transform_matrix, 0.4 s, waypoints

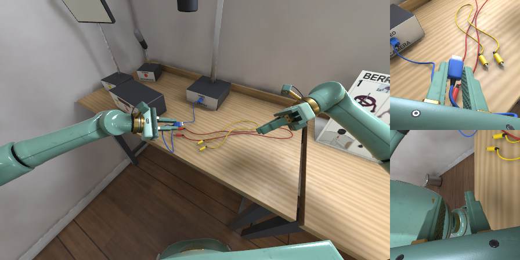R 420 -250 164, -18 89 -41, 64 -20 -74, 29. L 529 43 105, 29 -86 -42, -90 -10 -42, 20. Base. Head -5 48. Camera 157 -7 480, 67 -6 -74, -9 -100 0
right matrix: 0.744 0.642 -0.185 0.420 0.398 -0.204 0.895 -0.250 0.536 -0.740 -0.407 0.164; gripper: 0.029
left matrix: -0.318 -0.902 0.292 0.529 -0.499 -0.103 -0.861 0.043 0.806 -0.420 -0.417 0.105; gripper: 0.020
base: 0.000 0.000 0.000
head: -0.091 0.839

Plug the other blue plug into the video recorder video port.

right matrix: 0.744 0.638 -0.197 0.384 0.409 -0.202 0.890 -0.267 0.528 -0.743 -0.411 0.168
left matrix: -0.057 -0.920 0.388 0.532 -0.520 -0.304 -0.798 0.130 0.852 -0.248 -0.461 0.092; gripper: 0.000
